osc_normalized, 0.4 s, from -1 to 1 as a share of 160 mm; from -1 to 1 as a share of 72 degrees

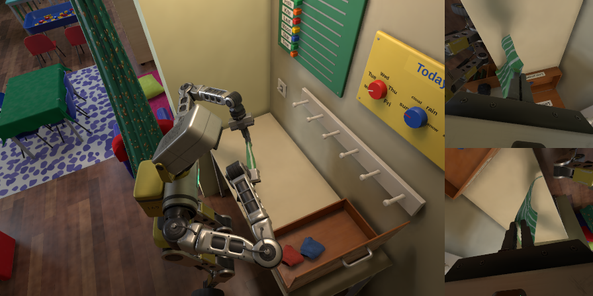R 314 27 307, 25 33 -91, -97 5 -25, 10. L 324 275 307, 23 -35 -91, 97 -3 25, 2. Base. Camera 288 -614 1284, -7 66 -75, 99 -4 -12

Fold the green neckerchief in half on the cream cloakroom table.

[0.010, -0.007, 0.022, -0.004, -0.008, 0.017, 0.90, -0.012, 0.016, 0.019, -0.002, -0.001, 0.005, 1.00, 0.000, 0.000, 0.000]
